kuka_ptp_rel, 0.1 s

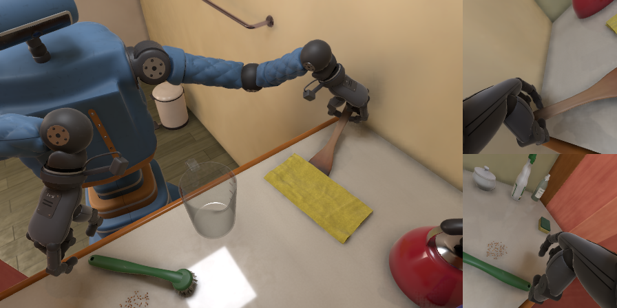R joints 127 -2 -99 77 -95 106 -61, 571 12 110, 0 1 -100, 69 -73 -1, 24, tips 17 19 108, 26 74 109, 6 44 75, -13 40 67. L joints 21 66 30 97 30 -102 20, 430 711 51, -15 19 -97, -68 -74 -4, 10, tips 17 -24 109, 25 -58 110, 6 -44 70, -13 -41 63. Torso joints 231. Camera 897 199 602, -64 22 -74, 38 92 -5

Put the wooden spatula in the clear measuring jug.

R: GRIP(23.9)
L: PTP_REL {A1 1.71, A2 2.87, A3 -4.36, A4 0.27, A5 -0.35, A6 -0.80, A7 0.62}
L: GRIP(0.0)
